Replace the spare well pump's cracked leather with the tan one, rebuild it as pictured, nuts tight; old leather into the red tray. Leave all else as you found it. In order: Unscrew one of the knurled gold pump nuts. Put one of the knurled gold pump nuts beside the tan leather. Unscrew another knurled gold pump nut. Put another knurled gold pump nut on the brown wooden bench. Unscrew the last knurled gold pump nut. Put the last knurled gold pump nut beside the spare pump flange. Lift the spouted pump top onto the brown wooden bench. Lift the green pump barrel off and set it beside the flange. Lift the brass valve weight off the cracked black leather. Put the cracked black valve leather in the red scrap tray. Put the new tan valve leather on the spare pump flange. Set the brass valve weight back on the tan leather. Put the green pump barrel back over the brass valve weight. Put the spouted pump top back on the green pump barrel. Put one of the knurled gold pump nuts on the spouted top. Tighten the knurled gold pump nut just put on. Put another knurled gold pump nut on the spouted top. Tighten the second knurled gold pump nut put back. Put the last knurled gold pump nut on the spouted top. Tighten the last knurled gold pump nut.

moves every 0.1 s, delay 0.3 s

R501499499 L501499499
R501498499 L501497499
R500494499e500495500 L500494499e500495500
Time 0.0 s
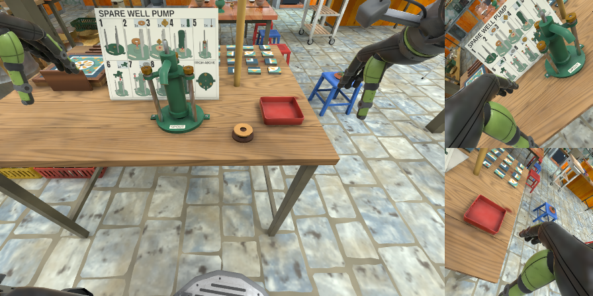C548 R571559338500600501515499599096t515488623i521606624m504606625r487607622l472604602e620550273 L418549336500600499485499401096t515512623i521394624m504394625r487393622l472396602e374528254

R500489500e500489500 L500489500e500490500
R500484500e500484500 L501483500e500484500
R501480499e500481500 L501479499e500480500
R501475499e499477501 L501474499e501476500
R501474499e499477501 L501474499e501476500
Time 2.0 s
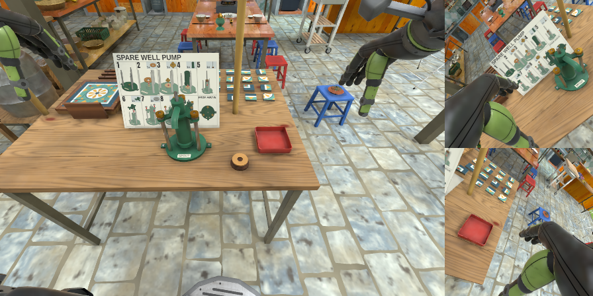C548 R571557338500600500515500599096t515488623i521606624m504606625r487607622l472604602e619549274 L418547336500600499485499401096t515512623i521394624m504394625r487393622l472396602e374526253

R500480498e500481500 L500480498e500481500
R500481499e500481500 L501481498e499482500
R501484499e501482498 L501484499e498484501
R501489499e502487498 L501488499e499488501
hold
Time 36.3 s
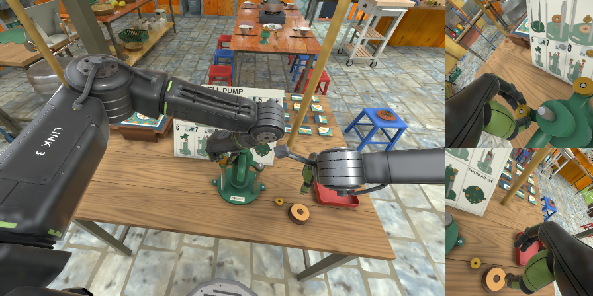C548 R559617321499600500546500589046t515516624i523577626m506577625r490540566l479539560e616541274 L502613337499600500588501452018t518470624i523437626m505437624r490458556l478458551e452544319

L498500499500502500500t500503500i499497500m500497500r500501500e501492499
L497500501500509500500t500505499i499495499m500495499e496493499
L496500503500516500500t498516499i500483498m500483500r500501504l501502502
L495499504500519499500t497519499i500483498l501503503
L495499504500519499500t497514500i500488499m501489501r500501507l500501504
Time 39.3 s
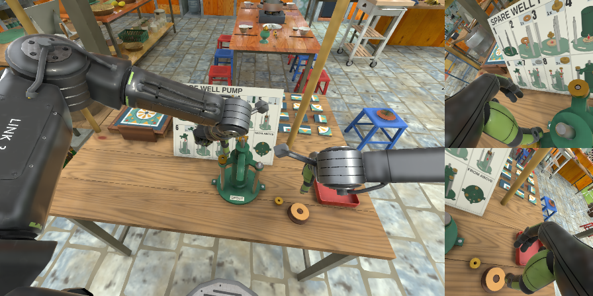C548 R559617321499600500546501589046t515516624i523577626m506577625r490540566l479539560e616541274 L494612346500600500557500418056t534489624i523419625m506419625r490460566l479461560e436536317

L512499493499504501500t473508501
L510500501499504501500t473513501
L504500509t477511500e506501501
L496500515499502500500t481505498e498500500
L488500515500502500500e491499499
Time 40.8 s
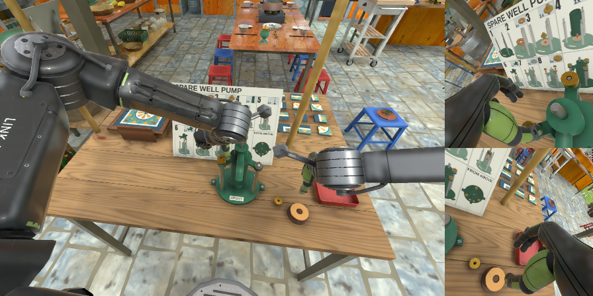C548 R558617321499600500546500589046t515516624i523577626m506577625r490540566l479539560e614541275 L497611342500600500550500414058t518492625i523419625m506419625r490460566l479461560e437536317

L501499518t505494501
L493499516501501500500t514494503
L487499509501501499500t519496504
L485500499500502499500t520499504
L486499490t514505503
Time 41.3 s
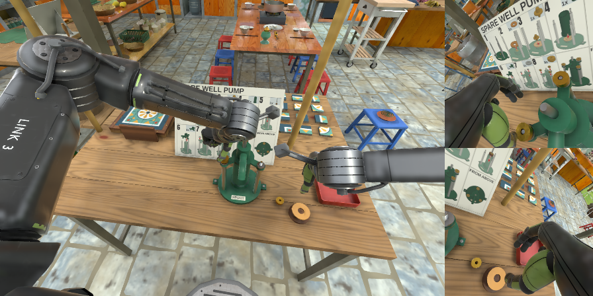C548 R560617322499600500546500589046t515516624i523577626m506577625r490540566l479539560e617541275 L500611348499600500547500412048t490481619i523419625m506419625r490460566l479461560e440537319

L492498484501501500500t509508502
L501499483501501500500
L510500484500502500500t503510500
L517500490t503512500
L521500498500502500500t506513501
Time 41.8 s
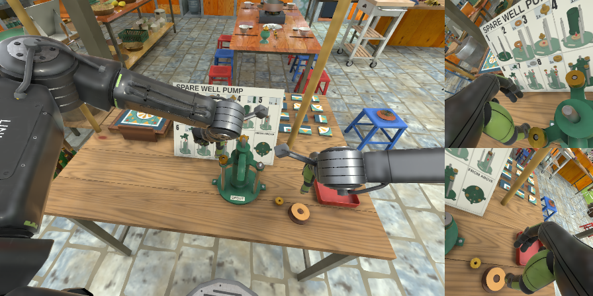C548 R560617321499600500546500589046t515516624i523577626m506577625r490540566l479539560e617541275 L494611345499600501544501410045t513479624i523419625m506419625r490460566l479461560e434536317

L518499508t510510501
L511499516500501500500t511503501
L500499517t506498500
L490499513500502499500t503496500
L483498506t497494500
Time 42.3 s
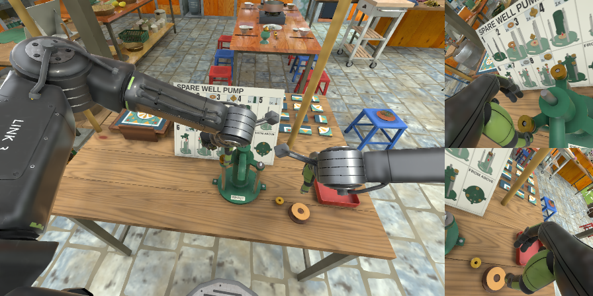C548 R559617322499600500546500589046t515516624i523577626m506577625r490540566l479539560e616541275 L501611345499600500541501409061t516495624i523419625m506419625r490460566l479461560e440538319

L481498498500502500500t495494500
L484499489t491493500
L488500483500502501500t485494500e492494497
L496500480t481501500e500496499
L505501480499503500500t480510501e507499501
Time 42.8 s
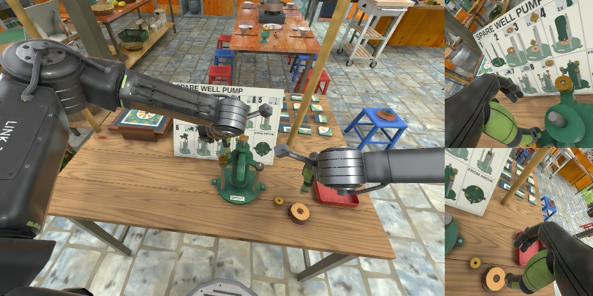C548 R559617321499600500546500589046t515516624i523577626m506577625r490540566l479539560e616541275 L497611349500600500539500408055t530489624i523419625m506419625r490460566l479461560e433537317

L515502486499504500500t484517501
L520501493t491522502
L519501494t500520501
L514500492t506513501
L504500488t509503501
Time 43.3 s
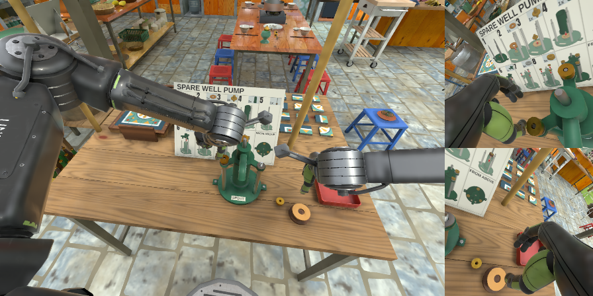C548 R560616321500600500546500589046t515516624i523577626m506577625r490540566l479539560e617541275 L499611343500600500536500407046t503480623i523419625m506419625r490460566l479461560e438536318

L497499486t509495501
L495499489t507492500
Lt504494500
hold
hold
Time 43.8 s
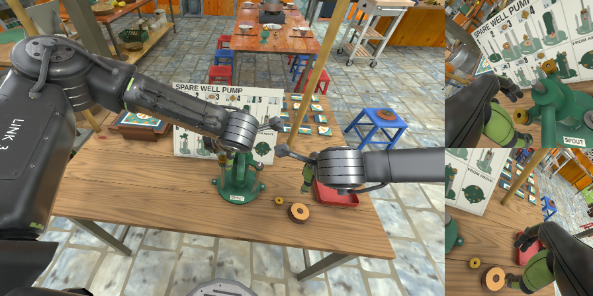C548 R559617322499600500546500589046t515516624i523577626m506577625r490540566l479539560e616541275 L502611338500600500536500407059t512492625i523419625m506419625r490460566l479461560e439536318

L499500504
L497500509
L495499510
L496499509
L502499511
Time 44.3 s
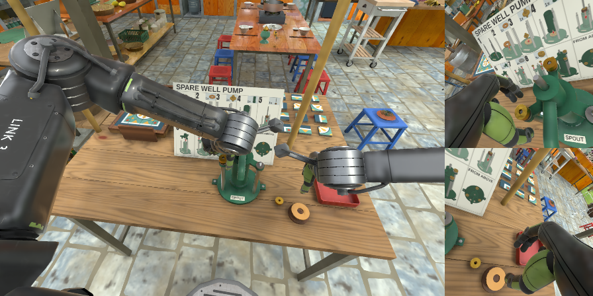C548 R559617322499600500546500589046t515516624i523577626m506577625r490540566l479539560e616541275 L502612339500600500536500407054t515488624i523419625m506419625r490460566l479461560e438537318

L506499514t500499500
L503498517t501496500
L495498517t502493500e497497499
L487499512t501492500e490496498
L481499505t499491500
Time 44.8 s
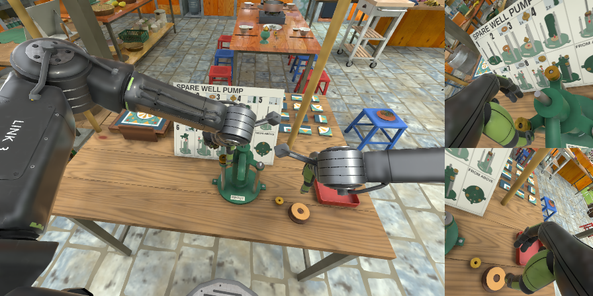C548 R559617322499600500546500589046t515516624i523577626m506577625r490540566l479539560e616541275 L503612345500600500536500407060t514493624i523419625m506419625r490460566l479461560e439538319

L480499495t495492500
L483499487t491495500
L492500481t489501500
L502500480t491508500
L512500484t494512500
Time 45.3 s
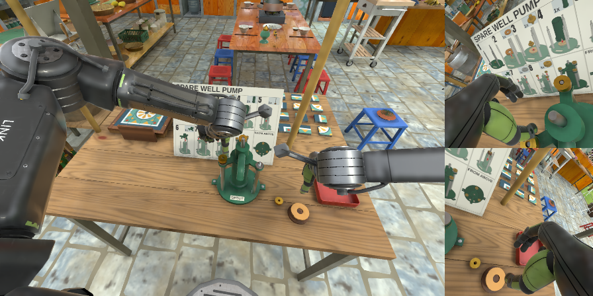C548 R559617321499600500546500589046t515516624i523577626m506577625r490540566l479539560e616541275 L496611348500600500537500407046t522479624i523419625m506419625r490460566l479461560e432536317

L519500491t499515501
L519500501500501500500t504514501
L515500510t508509501
L506499516t510502501
L497499517t510496501
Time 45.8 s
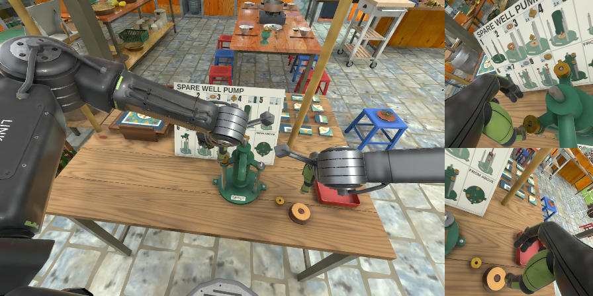C548 R560617322499600500546500589046t515516624i523577626m506577625r490540566l479539560e617541275 L500611343500600500536500407054t505488623i523419625m506419625r490460566l479461560e438537318

L487499513t507492501e490497498
L481499505t503490500
L481498494t498492500
L484499486t493495500
L493500481t491502500
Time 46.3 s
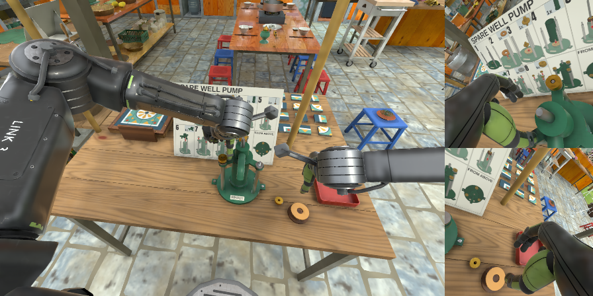C548 R559617322499600500546500589046t515516624i523577626m506577625r490540566l479539560e616541275 L500611349500600500535500406061t520495624i523419625m506419625r490460566l479461560e437537318

L503501479t491508501
L513501483t494512501
L519500490t499514501
L519500494t504509500
L513500493t506504500
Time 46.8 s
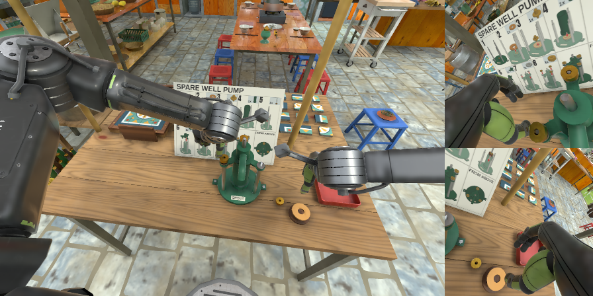C548 R560616321500600500546500589046t515516624i523577626m506577625r490540566l479539560e617541275 L496611343500600500536500407046t511480624i523419625m506419625r490460566l479461560e435536317

L505500489t504499500
L499498486t503497500
L497498490t501496500
L498498496
hold
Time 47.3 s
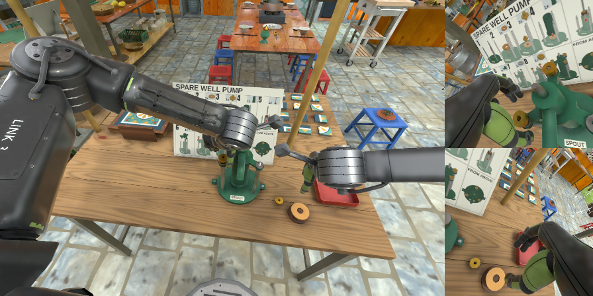C548 R559617322499600500546501589046t515516624i523577626m506577625r490540566l479539560e616541275 L502611339499600500535500406058t514492624i523419625m506419625r490460566l479461560e439537318

hold
L499500499t500495500i500505500m500505500
hold
Lt500495500i500505500m500505500
Lt500496500i500505500m500505500
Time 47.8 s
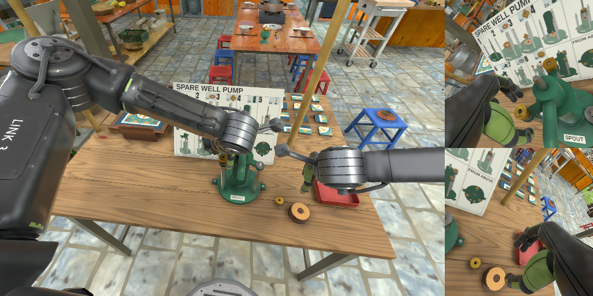C548 R559617322499600500546500589046t515516624i523577626m506577625r490540566l479539560e616541275 L502611338500600500535500406055t515489624i523419625m506419625r490460566l479461560e439537318

Lt500496500m500505500
Li500504500m500505500
Lt500496500i500504500m500505500
Lt500496500i500504500m500505500
Lt500496500i500504500m500505500
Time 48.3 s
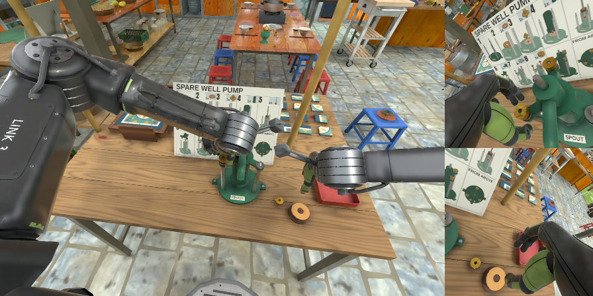C548 R559617322499600500546500589046t515516624i523577626m506577625r490540566l479539560e616541275 L502611338500600500535500406041t515482624i523426625m506427625r490460566l479461560e439537318

Lt500496500i500504500m500505500
Lt500496500i500504500m500505500
Lt500496500i500504500m500501500
Lt500496500i500504500
L500499498500499499500t500496500i500505500
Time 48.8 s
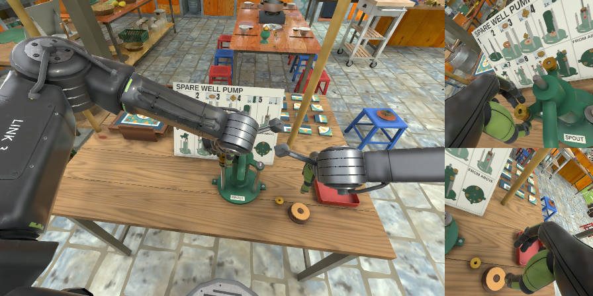C548 R559617322499600500546500589046t515516624i523577626m506577625r490540566l479539560e616541275 L502611338500600500535500406028t515476624i523433625m506434626r490460566l479461560e439537318

L500499498500492499500i500502500m500504499e506499501
L499498498500485500500t501487497i499507498m500509497r500500498l500500498
L500496499500482500500t502477492i498512496m500514494r500500497
L500494499500483500500t503474490i498514495m499515494l501500497
L500495498500489500500t503473490i498515495m499516494r500500497l501500497
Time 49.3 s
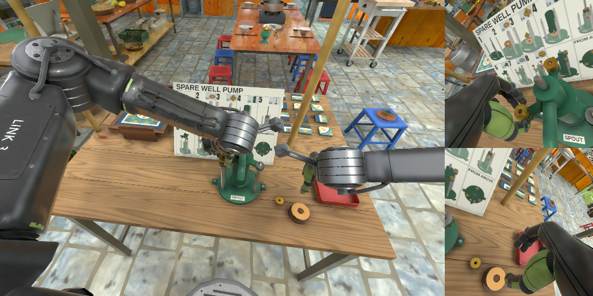C548 R559617322499600500546500589046t515516624i523577626m506577625r490540566l479539560e617541275 L502611338500600500543500410023t515473624i524435626m506435626r490460566l479461560e442537318

Lt501481494i498512496m499513495r500500497
Lt501483494i498511496m500512495l500500498
Lt501479493i498513496m500513495r500500497l500500498
L500498499t502475491i498514495m500515494l500500498
L500494499t502473490i498515495m500515493r500500497l500499498
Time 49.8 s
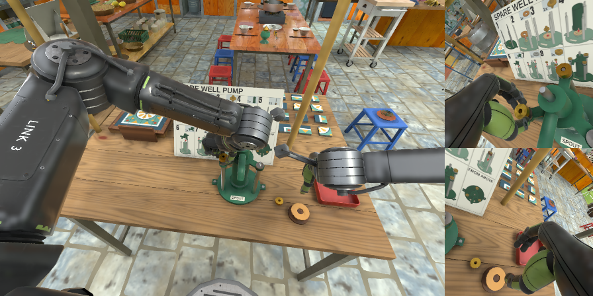C548 R559617321499600500546500589046t515516624i523577626m506577625r490540566l479539560e616541275 L502610337500600500560500420019t516471624i524436625m506436626r490460562l479461555e445538319

L499491497l500499498
L495492487500505500500r499499498
L490496477500509500500t502476492i497512496m499513495l500499499e488491497
L486509470500513500500t501481494i498510497m499511496l500499499
R498498501500501500500 L485524467500516500500r500499499
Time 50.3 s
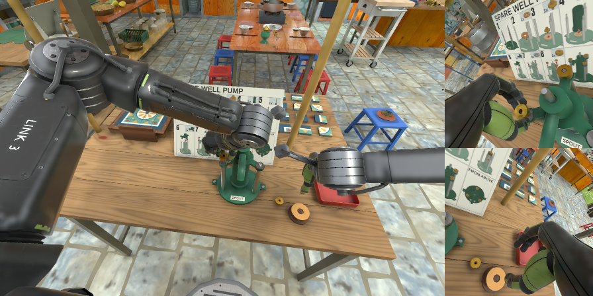C548 R559617321499600500546500589046t515516624i523577626m506577625r490540566l479539560e616541275 L502608336500600500559500419019t516471624i525437625m507437625r491460558l479460552e444537318

R492494509500507499500 L487536472500518500500l500499499
R486490518500514499500 L490543479500518500500r500499499
R482487523500518500500 L491547483500517500500r500498499e496525504
R481487523500518500500 L492547483500517500500t501479493e499526503
R481487522501518500500 L494547482500517500500t502476492i497512496m500513495
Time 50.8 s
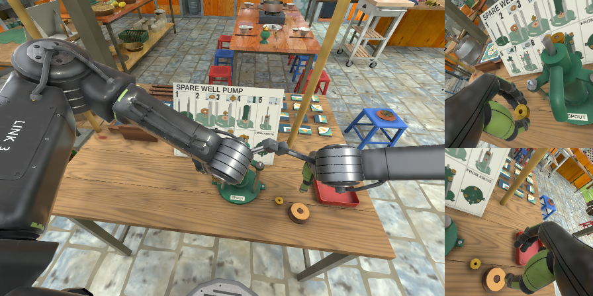C548 R558615325500600500552500585046t515516624i523577626m506577625r490540566l479539560e611540281 L496619322500600500535500406019t516471624i524437625m506437626r490458557l478458551e437542319

R482487521501518499500 L494546483500517500500t502474490i497513495m499514493
R483487521500518499500 L494540486500514500500t502473490i497514495m499515493e481546496
R482487522500518500500 L495533490500510499500e475550491
R482488522500517500500 L496525495500505499500m500514494e481537491
R482487522500517500500 L498517498501503500500e491522494
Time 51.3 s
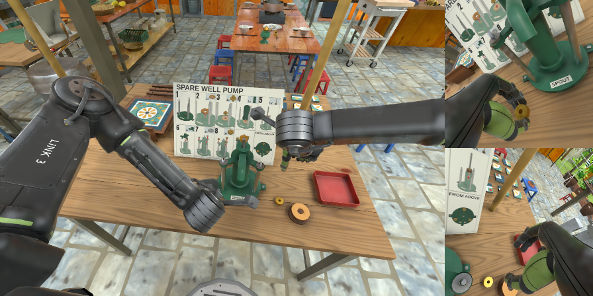C548 R548609337500600500578500563046t515516624i523577626m506577625r490540566l479539560e595538293 L492645313499600500504500400019t516471624i524437625m506437625r490457556l478458551e435560319

R483488522500518500500e462494513 L500512499t502476491i498512496m500512495e498513497
R483487522501518500500e459492511 L501509499t501481494i499510497m500510496e501506499
R483487522501518500500
R482490520501518500500
R478496516501517500500 Lt501478492i498511496m500511495
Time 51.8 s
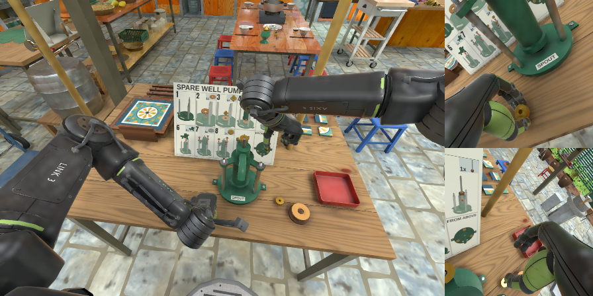C548 R539604349500600500594500534046t515516624i523577626m506577625r490540566l479539560e576536300 L491656311500600500496500400019t516471624i523437625m505437625r490457556l478458551e431572316

R475501511501517500500e457519507 L500500499t501475491i498513496m500513495
R473505507500518500500e454524504 Lt501472490i498514495m500514494
R472507505500517500500e449525501
R475507504501515500500e449520497
R480506503501513500500
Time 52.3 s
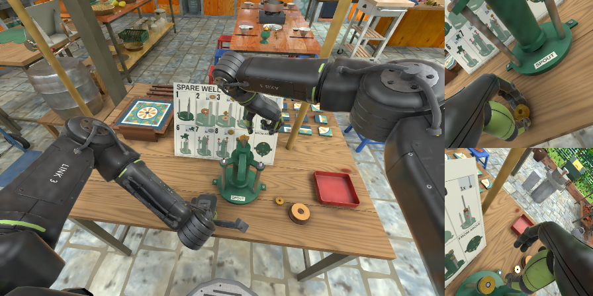C548 R528602358500600500600500501046t515516624i523577626m506577625r490540566l479539560e553543304 L492657311500600500496500400019t516471624i524437625m506437625r490457556l478458551e431572316

R489502501501508500500
hold
hold
hold
hold
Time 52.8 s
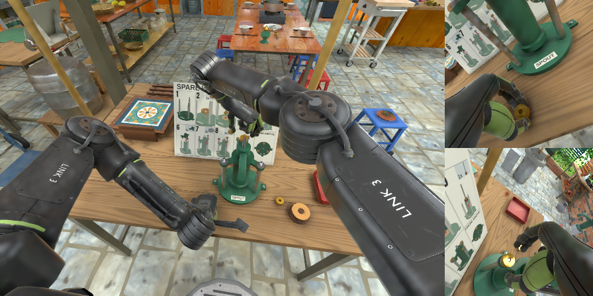C548 R517604360500600500598500479046t515516624i523577626m506577625r490540566l479539560e535550302 L492656311500600500496500400019t515471624i524438625m506437625r490457556l478458551e431572317

hold
hold
R502498498
hold
hold
hold
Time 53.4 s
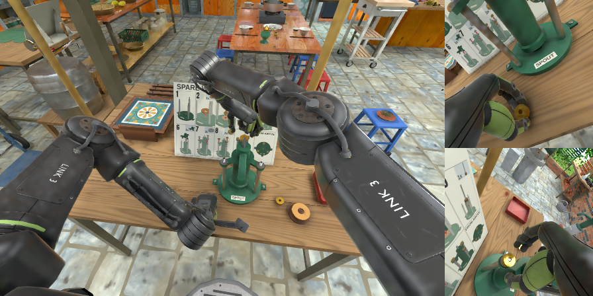C548 R517604360500600500598500479046t515516624i523577626m506577625r490540566l479539560e535550302 L492656311500600500496500400019t515471624i524438625m506437625r490457556l478458551e431572317

R502507497t500505500i500494500m500495500
R504514496
R505515497t500505500i500494500m500495500
R504512498t500505500i500494500m500495500 Lt503472489i497514495
R502508498t500504500i500494500m500495500
